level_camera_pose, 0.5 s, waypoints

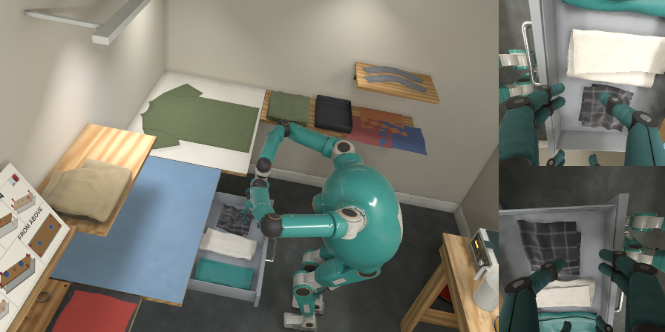R 236 1510 1526, 0 100 1, 99 0 -14, 50, tips 0 -34 145, 12 33 147, -12 33 146. L 210 1510 1376, 0 100 0, -99 0 14, 50, tips 0 34 145, 12 -33 147, -12 -33 147. Base. Camera 2351, 8 64 76, 99 -13 0
R559878631500600501599500486050t500500500i500500500m500500500 L553878594500600500401500514050t500500500i500500500m500500500 B500500500

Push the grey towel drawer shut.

R559878632500600500599500487051 Lt500501500 B433550498
